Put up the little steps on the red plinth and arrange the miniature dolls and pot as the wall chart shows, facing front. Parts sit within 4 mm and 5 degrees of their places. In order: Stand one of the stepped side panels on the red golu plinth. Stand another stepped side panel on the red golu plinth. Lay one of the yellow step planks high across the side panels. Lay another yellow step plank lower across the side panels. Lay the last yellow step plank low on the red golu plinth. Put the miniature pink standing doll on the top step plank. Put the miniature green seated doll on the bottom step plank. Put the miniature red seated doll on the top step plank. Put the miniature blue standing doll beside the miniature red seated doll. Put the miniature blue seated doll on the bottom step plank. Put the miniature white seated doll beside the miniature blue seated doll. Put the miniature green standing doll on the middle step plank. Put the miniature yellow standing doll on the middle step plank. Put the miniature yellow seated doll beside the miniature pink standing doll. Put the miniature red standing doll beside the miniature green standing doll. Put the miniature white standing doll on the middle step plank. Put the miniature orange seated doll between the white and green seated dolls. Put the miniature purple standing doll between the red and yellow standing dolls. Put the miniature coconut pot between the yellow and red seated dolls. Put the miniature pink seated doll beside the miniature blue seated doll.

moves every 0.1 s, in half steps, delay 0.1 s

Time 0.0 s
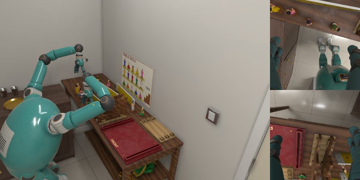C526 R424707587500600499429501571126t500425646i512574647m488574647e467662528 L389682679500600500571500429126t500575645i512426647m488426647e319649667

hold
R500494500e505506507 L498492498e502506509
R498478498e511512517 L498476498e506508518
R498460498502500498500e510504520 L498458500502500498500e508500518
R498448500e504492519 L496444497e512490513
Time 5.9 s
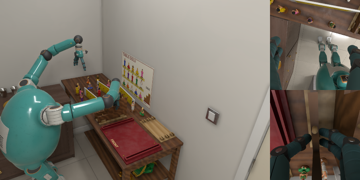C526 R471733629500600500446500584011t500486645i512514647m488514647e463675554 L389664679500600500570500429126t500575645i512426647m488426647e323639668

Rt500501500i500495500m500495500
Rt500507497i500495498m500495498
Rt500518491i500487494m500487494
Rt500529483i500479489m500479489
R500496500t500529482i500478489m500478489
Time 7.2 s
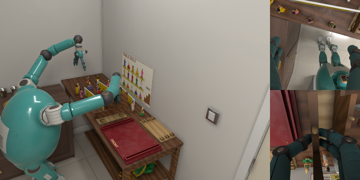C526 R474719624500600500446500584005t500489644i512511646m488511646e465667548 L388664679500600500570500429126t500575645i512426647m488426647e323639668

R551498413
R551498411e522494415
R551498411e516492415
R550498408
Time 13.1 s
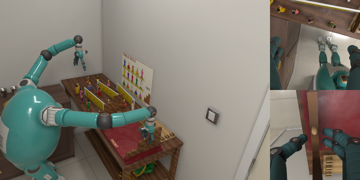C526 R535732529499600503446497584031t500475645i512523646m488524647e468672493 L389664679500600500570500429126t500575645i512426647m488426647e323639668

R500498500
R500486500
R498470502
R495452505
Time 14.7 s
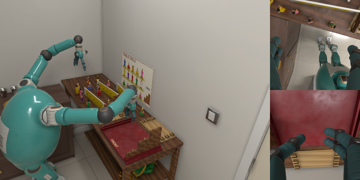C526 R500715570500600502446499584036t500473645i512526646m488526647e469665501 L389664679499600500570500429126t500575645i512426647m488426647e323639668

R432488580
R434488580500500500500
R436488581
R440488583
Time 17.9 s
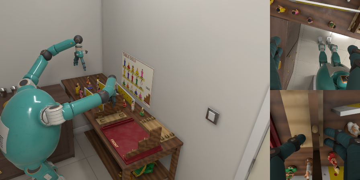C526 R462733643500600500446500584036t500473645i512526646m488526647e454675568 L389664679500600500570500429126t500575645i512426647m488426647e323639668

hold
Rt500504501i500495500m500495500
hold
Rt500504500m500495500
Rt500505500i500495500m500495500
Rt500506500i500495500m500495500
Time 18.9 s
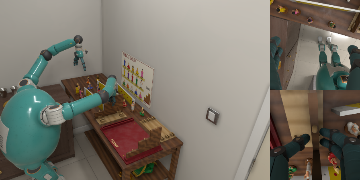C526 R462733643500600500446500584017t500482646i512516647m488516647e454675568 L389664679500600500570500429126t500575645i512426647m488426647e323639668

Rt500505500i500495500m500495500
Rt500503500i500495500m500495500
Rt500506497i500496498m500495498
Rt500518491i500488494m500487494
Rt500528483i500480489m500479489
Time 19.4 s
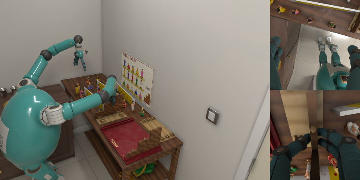C526 R462732643500600500446500584008t500486646i512512647m488512647e454675568 L389664679500600500570500429126t500575645i512426647m488426647e323639668

R500494500t500530482i500478489m500477488
R500480500i500478489m500477488
R500462500
R500446498
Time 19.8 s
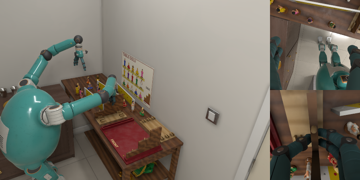C526 R462731643500600500446500584005t500488645i512511646m488511646e453674568 L389664679500600500570500429126t500575645i512426647m488426647e323639668

R502442492
R505448485
R513466468
R521484447e537488449
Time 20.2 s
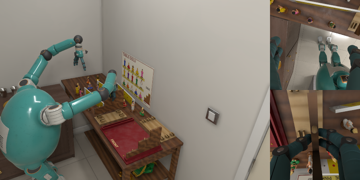C526 R463719641500600500446500584005t500488645i512511646m488511646e455668565 L389664679500600500570500429126t500575645i512426647m488426647e323639668

R529496429e545490430
R534500417e547494422
R536498416e542496419
R533502419e533498421
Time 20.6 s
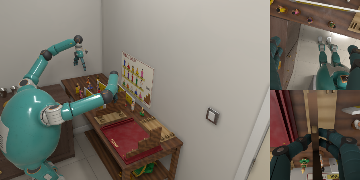C526 R469718625501600500446500584005t500488645i512511646m488511646e465667548 L389664679500600500570500429126t500575645i512426647m488426647e323639668

R526498436
R515498456
R509500477
R504498493
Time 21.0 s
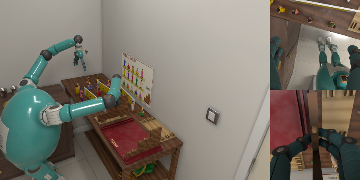C526 R474718613500600500446500584005t500488645i512511646m488511646e468666538 L389664679500600500570500429126t500575645i512426647m488426647e323639668

R500500498498500500500
hold
hold
R509500498
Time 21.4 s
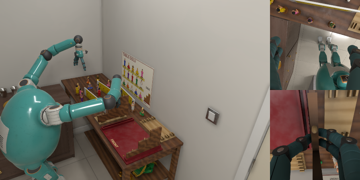C526 R474718612500600500446501584005t500488645i512511646m488511646e468666538 L389664679500600500570500429126t500575645i512426647m488426647e323639668

R518502494502500502500
R532506484501500504500
R541510478501500504500
R539514480501498504500
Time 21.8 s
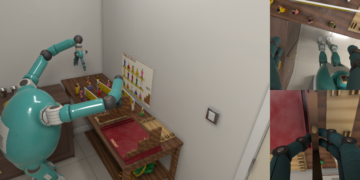C526 R478719610499600500446499584005t500488645i512511646m488511646e469667536 L389664679500600500570500429126t500575645i512426647m488426647e323639668

R532516484
R520516490
R509516496
R502516500
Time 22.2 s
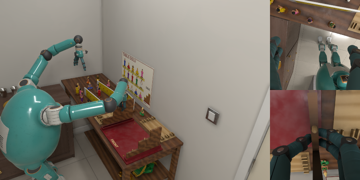C526 R485723607497600500445498584005t500488645i512511646m488511646e470670533 L389664679500600500570500429126t500575645i512426647m488426647e323639668

R500512502
R502510502
R504508503m500476487
R505506503
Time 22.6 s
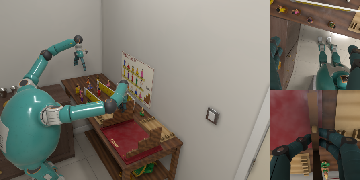C526 R486726607497600500445498584005t500488645i512511646m488511646e470672534 L389664679500600500570500429126t500575645i512426647m488426647e323639668

R505502503502500500500
R502502502502500498500
R500506500
R498508498503500496500t500528484i500477489
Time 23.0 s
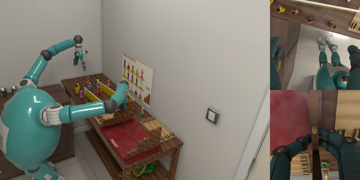C526 R486727607497600501445497584005t500488645i512511646m488511646e470672534 L389664679500600500570500429126t500575645i512426647m488426647e323639668

R498510498503500496500
R496510497501500496500
R495510497
R495510497502500498500
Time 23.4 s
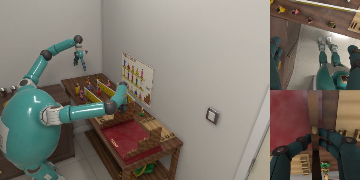C526 R486729607499600502445497584005t500488645i512511646m488511646e470673532 L389664679500600500570500429126t500575645i512426647m488426647e323639668

R496508497
R498504498
hold
hold
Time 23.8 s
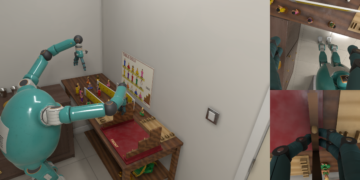C526 R485731606500600504445497584005t500488645i512511646m488511646e471674531 L389664679500600500570500429126t500575645i512426647m488426647e323639668

Rt500515493i500488495m500487494 Lt500492500i500509500m500509500
R500500500t500499500i500499500m500499500 Lt500488500i500512500m500512500
Rt500499500i500501500m500501500 Lt500489500i500511500m500511500
Rt500498500i500503500m500503500 Lt500491499i500511499m500511499
Rt500497500i500504500m500504500 Lt500493500i500511500m500511500
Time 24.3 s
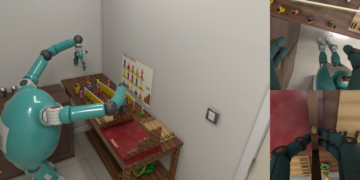C526 R485731606500600504445497584009t500486645i512512646m488512647e471674531 L389664679500600500570500429108t500563646i512438647m488438647e323639668

Rt500492500i500508500m500509500 Lt500494500i500511500m500511500
Rt500488500i500512500m500512500 Lt500494500i500512500m500512500
Lt500493500i500512500m500512500
Lt500492500i500512500m500512500
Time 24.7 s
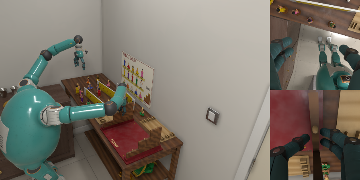C526 R485731606500600503445497584023t500479645i512519646m488520647e471674531 L389664679500600500570500429089t500556646i512450647m488450647e323639668

Lt500492500i500512500m500512500
Lt500491500i500512500m500512500
Lt500491500i500512500m500512500
Lt500491500i500512500m500512500
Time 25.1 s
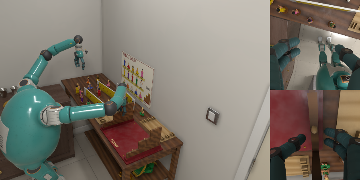C526 R485731606500600503445497584035t500473645i512526646m488526647e471674531 L389664679500600500570500429063t500546646i512466647m488466647e323639668

Lt500490500i500510500m500510500
Lt500488500i500505500m500505500
Lt500488500i500504500m500504500
Lt500488500i500502500m500502500
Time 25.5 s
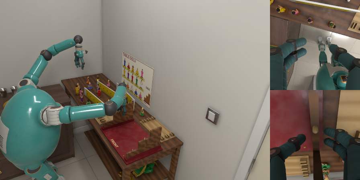C526 R485731606500600503445497584036t500473645i512526646m488526647e471674531 L389664679500600500570500429042t500535646i512476647m488476647e323639668

Lt500493498i500507498m500507498
Lt500497500i500501500m500501500
Lt500498500
R500494500 L502504500500504500500
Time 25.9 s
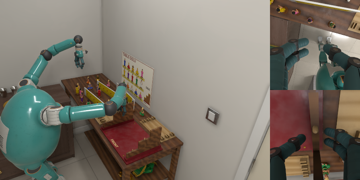C526 R485731606500600503445497584036t500473645i512526646m488526647e471674531 L389664679500600500570500429028t500525645i512480646m488480646e323639668

R500480500e498482500 L506514501500510500500
R499460496500498500500 L513530505500524500500i500499500m500499500e498506502
R498438489500492498500 L521548508500540500500e500502500
R497430475501478496500 L525562509500550500500e505510505
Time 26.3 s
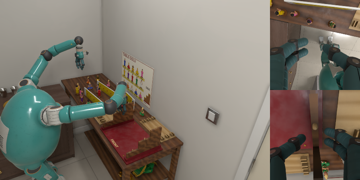C526 R485725606500600503444497583036t500473645i512526646m488526647e471669530 L391669680500600500560500420028t500523645i512478647m488478647e323640669

R498432453503458495500 L529570510500556500500e510522510
R497440438503446495500 L530574510500560500500
R498448432503442495500 L532576511500560500500
R498450434505440495500 L532576513500560498500
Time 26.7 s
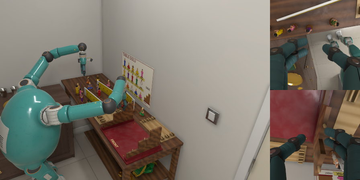C526 R484711595502600506421498561036t500473645i512526646m488526647e470663517 L397684682499600499522500402028t500523645i512478647m488478647e326646671

R498446432507440495500 L532574513500560498500
R498446432507442495500 L530574510502560500500
R498446432507442497500 L530574510502560500500
R498448434507440497500 L530574510500562500500
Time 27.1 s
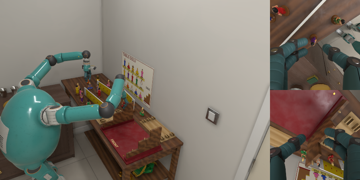C526 R484701583502599512403499526036t500473645i512526646m488526647e469661504 L403699684499600500483500402028t500523645i512478647m488478647e330653673

R498448434506440499500 L530574512500562500500
R497450436506442499500 L530572512500558498500
R499452438506446499500 L529566510500554498500
R498460451506456501500 L523554509500544500500
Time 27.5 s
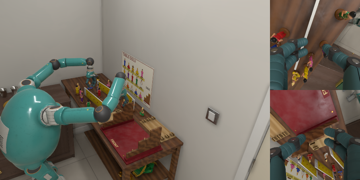C526 R483689569497598518402500482036t500473645i512526646m488526647e465659491 L410715686500600500441500419028t500523645i512478647m488478647e336662674

R499474467504470501500 L515538505500530500500
R499486484502482500500 L507520504500518500500
R499494494 L504506503
hold
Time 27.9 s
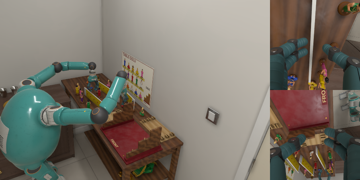C526 R483683561492598520409501458036t500473645i512526646m488526647e462658486 L413724688500600500423500437028t500523645i512478647m488478647e340667674

hold
hold
L504512501
L508528502
L508546502
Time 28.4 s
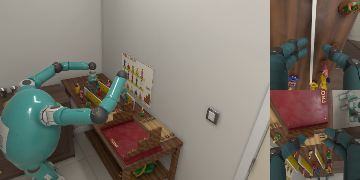C526 R483683560492598520409501458036t500473645i512526646m488526647e462658486 L414725688500600500423500436028t500523645i512478647m488478647e340667674

L505554503
L502560502
L500558500
L500548500
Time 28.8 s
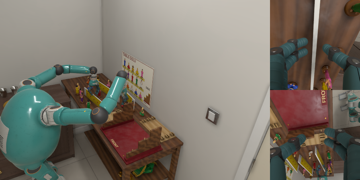C526 R483683561492598519409500458036t500473645i512526646m488526647e462658486 L415738688500600499423499436028t500523645i512478647m488478647e341675674

L502534500
L500518500
hold
hold
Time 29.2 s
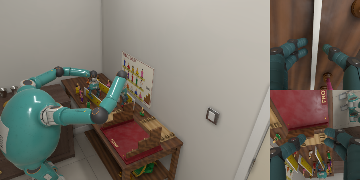C526 R483683561492598520409500458036t500473645i512526646m488526647e462658486 L415744688500600499423500436028t500523645i512478647m488478647e342677674

Rt500495500i500504500m500504500 L500500500t500496500i500504500m500504500
Rt500487500i500513500m500513500 Lt500495500i500505500m500505500
Rt500479500i500521500m500521500 Lt500495500i500505500m500505500
Rt500475500i500526500m500526500 Lt500495500i500505500m500505500
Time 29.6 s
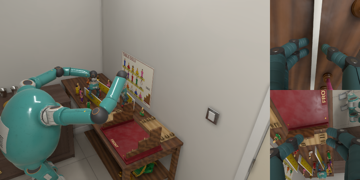C526 R483683561492598520409500458050t500466645i512533647m488533647e462658486 L415744688500600500423500436021t500520645i512481647m488481647e342677674

Rt500474500i500528500m500528500 Lt500495500i500505500m500505500
Rt500472500i500528500m500525500 Lt500495500i500505500m500505500
Rt500479499i500516500m500521499 Lt500495500i500505500m500505500
Rt500488500i500512499 Lt500495500i500505500m500505500
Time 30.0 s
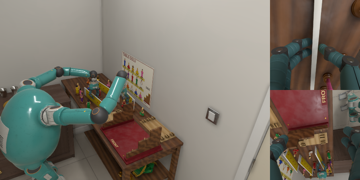C526 R483683561492598520409500458123t500429646i512569647m488568647e462658486 L415744688500600500423500436009t500513645i512487647m488487647e342677674

Rt500495499 Lt500495500i500505500m500505500
Rt500499500 Lt500499499i500501499m500501499
Lt500488494i500509496m500509496
Lt500477487i500518491m500518491
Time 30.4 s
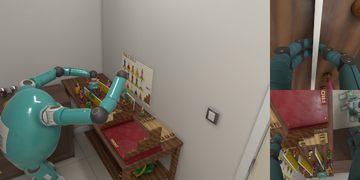C526 R483683561492598519409500458126t500425645i512575646m488574646e462658486 L415744688500600500423500436005t500512645i512489647m488489647e342677674

L500498500t500470481i500524487m500524487
L500484500t500472483i500523488m500523488
L500464500m500524488
L500436500i500523488
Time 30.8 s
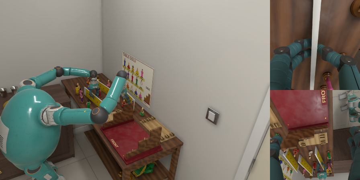C526 R483683561492598519409500458126t500425645i512575646m488574646e462658486 L415742688500600500423500436003t500510644i512490646m488490646e342677674

L500414500
L500402500
L498402498
L502410490500490502500
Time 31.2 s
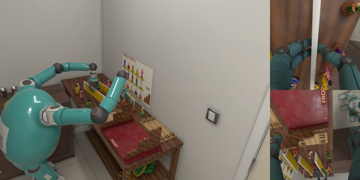C526 R483683561492598520409501458126t500425645i512575646m488574646e462658486 L415721688500600500423500436003t500510644i512490646m488490646e341666673

L508426483498478502500
L515456468495460503500
L519480459495444505500
L520492453493438505500
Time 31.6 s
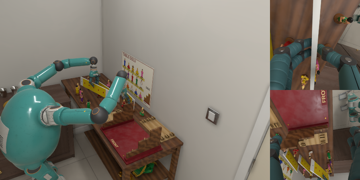C526 R483683561492598519409500458126t500425645i512575646m488574646e462658486 L417710682498600497444496417003t500510644i512490646m488490646e346661669

L520494453493436503500
L519494451493436503500e510488490
Re496494497 L519492451492436500500
L520492453492436500500
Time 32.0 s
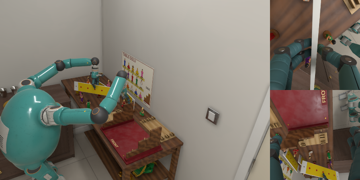C526 R483683561492598519409500458126t500425645i512575646m488574646e462658486 L421709672499600492482492402003t500510644i512490646m488490646e348660668

L520492453492436498500
L519494451492436498500
L518492453493434496500
L518492453491434496500
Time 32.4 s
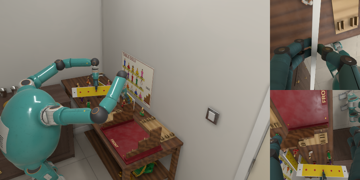C526 R483683561492598520409500458126t500425645i512575646m488574646e462657486 L426707660506599486535485408003t500510644i512490646m488490646e348658667

L518492453491436496500
L518494453491436494500
L519494451491436492500
L517492450489438485500e476480505
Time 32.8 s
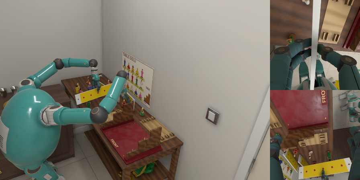C526 R483683561492598519409500458126t500425645i512575646m488574646e462657486 L430706650517598486573478435003t500510644i512490646m488490646e346656667

L517492448486442479500e467482509
L517494448484446470500e463486513
L517492448485448464500
L517494450486452458500
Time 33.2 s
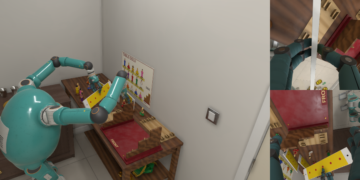C526 R483683561492598520409501458126t500425645i512575646m488574646e462657486 L434705639542590488586456473003t500510644i512490646m488490646e339652669

L517496450489456457500
L515496450493460458500e492490498
L515494450496462458500e513504497
L515496450501460457500e539516490
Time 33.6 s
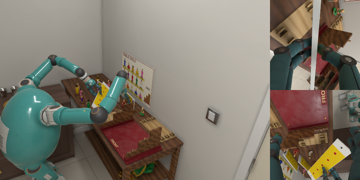C526 R483683561492598520409500458126t500425645i512575646m488574646e462657486 L438704628570572502572430500003t500510644i512490646m488490646e337650670

L519498447503456456500
L522492443508454453500
L522494443510454453500
L524492446514456454500
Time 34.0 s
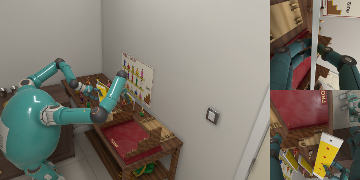C526 R483683561492598519409500458126t500425645i512575646m488574646e462657486 L443702617584545531542411514003t500510644i512490646m488490646e356657661

L524496446520456455500e624512379
L522496445523456460500e612486348
L519494447524458462500e590478333
L515494458522466472500e561486355
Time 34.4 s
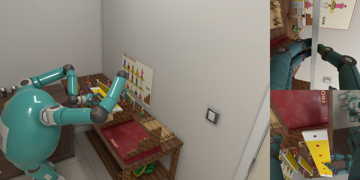C526 R483683561492598519409501458126t500425645i512575646m488574646e462657486 L447701607580516558513401509003t500510644i512490646m488490646e375658640

L510498473516476481500e534494397
L504498489508486489500e514494442
R500498502
hold
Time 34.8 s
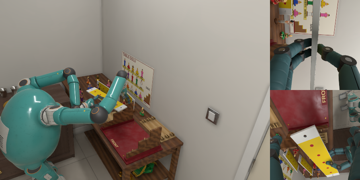C526 R483683561492598520409501458126t500425645i512575646m488574646e462657486 L448700602571499571499400500003t500510644i512490646m488490646e384655617

L502500500
hold
L500500500
hold
hold
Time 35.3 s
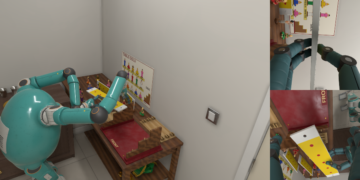C526 R483683561492598519409500458126t500425645i512575646m488574646e462657486 L449700603571500571500400500003t500510644i512490646m488490646e384655616

hold
hold
hold
Lt500474484i500524487m500524486
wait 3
B503496497
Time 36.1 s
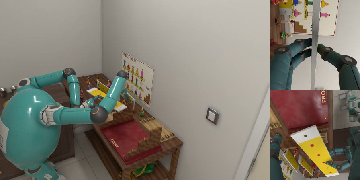C526 R483683561492598520409500458126t500425645i512575646m488574646e462657486 L449700603571500571500400500002t500510644i512490646m488490646e384655617

B508491493
B514484489
B519478485
B523473482
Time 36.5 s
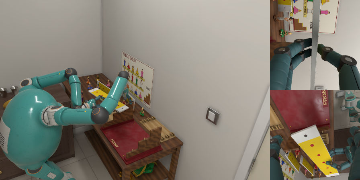C526 R487682558492598520408501460126t500425645i512575646m488574646e466657483 L454700600572500569500400500002t500510644i512490646m488490646e390655615

B526470479
B529467477
B530465476
B531464475
